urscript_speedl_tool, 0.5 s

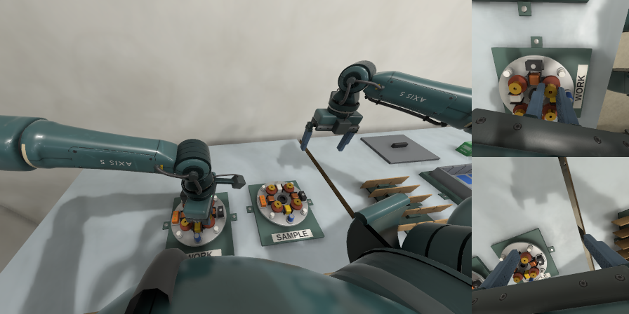R 280 320 397, -1 100 0, 100 1 -1, 110. L -77 407 206, 0 100 0, -9 0 -100, 21. Base. Camera 1296, 0 68 74, 100 0 0

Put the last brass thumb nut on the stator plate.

speedl(in_tool([0.000, 0.000, 0.000, 0.00, 0.00, 0.00]), a=5) # right
rq_move(0) # right
speedl(in_tool([-0.001, 0.002, 0.012, 0.02, -0.02, 0.01]), a=5) # left
rq_move(216) # left
set_base([0.000, 0.000, 0.000])
